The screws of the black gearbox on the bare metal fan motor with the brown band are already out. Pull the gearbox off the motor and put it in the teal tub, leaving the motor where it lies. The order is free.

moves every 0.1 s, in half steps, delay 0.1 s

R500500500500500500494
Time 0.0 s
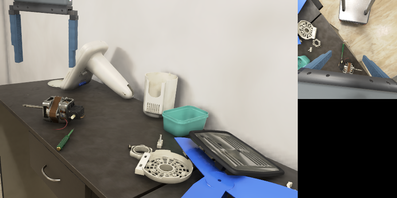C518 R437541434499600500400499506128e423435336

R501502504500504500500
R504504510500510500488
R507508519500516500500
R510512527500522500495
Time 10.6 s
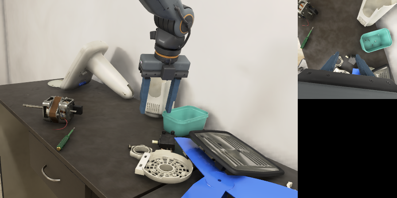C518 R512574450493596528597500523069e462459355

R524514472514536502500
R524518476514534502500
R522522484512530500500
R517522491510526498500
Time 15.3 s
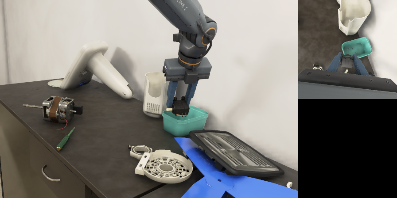C518 R531575471495590544596492527047e472474361

R517500542503484495500
R513500528502490498500
R505498515
hold
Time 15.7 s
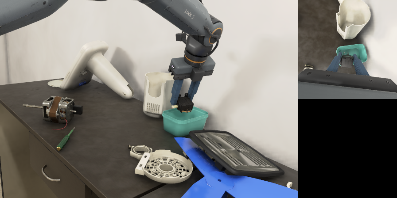C518 R534574479492590544592490538047e476486366

hold
hold
R503508508
R507518517502498500500
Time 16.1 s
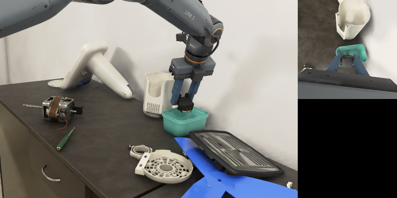C518 R534575479492590544592490537047e476488367

R510536525500496500500
R510548527500496500500
R510558523500496500500
R507554517
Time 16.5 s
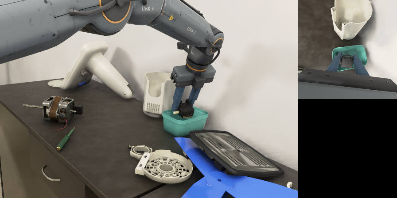C518 R536583484491590543591490540047e479499370

R506548511
R503542508
R501532504
R500524502
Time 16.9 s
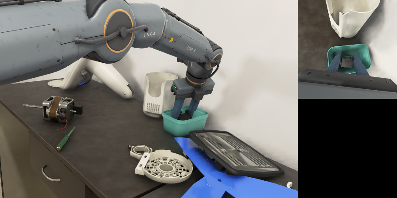C518 R537593486491590544591490540047e480510372

R500514500
R500510500
hold
R500502500
